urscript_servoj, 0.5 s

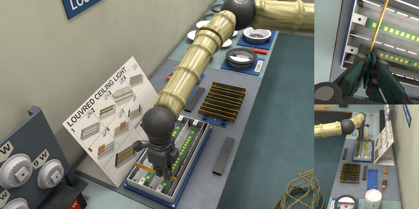R joints 97 -4 72 77 101 74 -95, 716 295 88, 0 -1 -100, -12 -99 1, 1. Torso joints 607. Camera 515 743 812, 31 -69 -66, -94 -34 -8
servoj([1.6893, -0.0699, 1.2628, 1.3378, 1.7621, 1.2983, -1.6589])
rq_move(253)
set_torso([0.607])

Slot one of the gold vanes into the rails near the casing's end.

servoj([1.6856, -0.0712, 1.2603, 1.3362, 1.7559, 1.2904, -1.6575])
rq_move(255)
